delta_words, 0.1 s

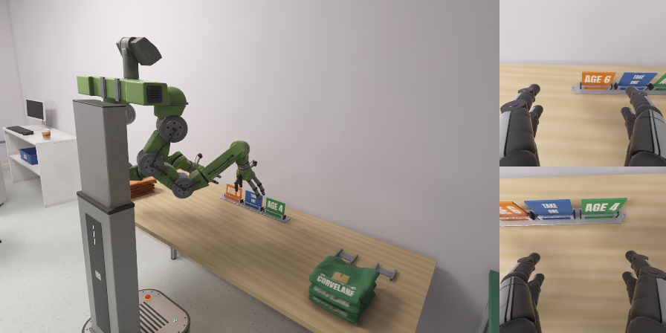R 34 553 1412, 24 93 29, 79 0 -62, 126, tips 19 -72 147, 18 72 146, -18 72 147, -18 -72 147. L -200 551 1598, 53 52 67, 78 0 -62, 126, tips 18 73 147, 18 -73 147, -18 -73 147, -18 72 147. Base. Camera 733, 2 29 96, 100 -6 0

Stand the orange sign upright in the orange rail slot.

R right 0t500500501i500499501m500500500r500501500 L left 4 up 3 tipnear 1 tipleft 1t500499500i500501500m500501500r500500500 B500500500
